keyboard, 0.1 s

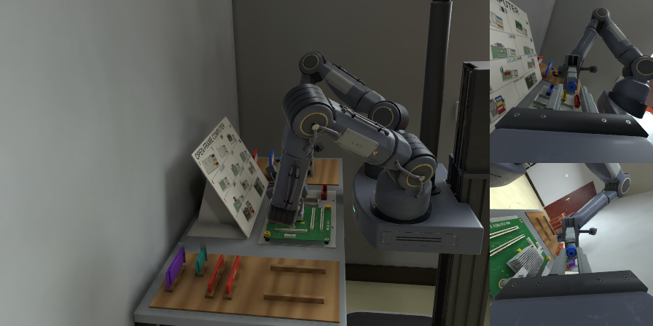R 118 529 1316, -19 0 -98, -33 -94 7, 20. L 111 529 1281, 18 0 98, 92 -34 -17, 33. Base. Camera 679, -2 35 94, 100 5 0

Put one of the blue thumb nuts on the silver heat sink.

R> x6 L> d1 w3
